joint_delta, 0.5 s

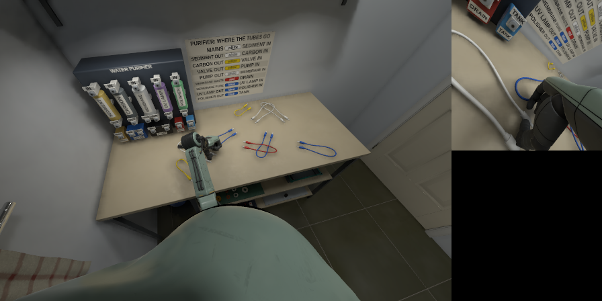R joints -28 17 100 -32 -92 24, 615 161 1, -6 -26 -97, 99 -16 -1, 14, tips 22 31 129, 23 77 130, 8 52 89, -14 48 80. Torso joints 572. Base. Head 9 54. Camera 103 11 744, 59 9 -80, 15 -99 0

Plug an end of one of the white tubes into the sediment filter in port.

R498496496496510506490t500507500i500493501m500500501r500500501 B500500500
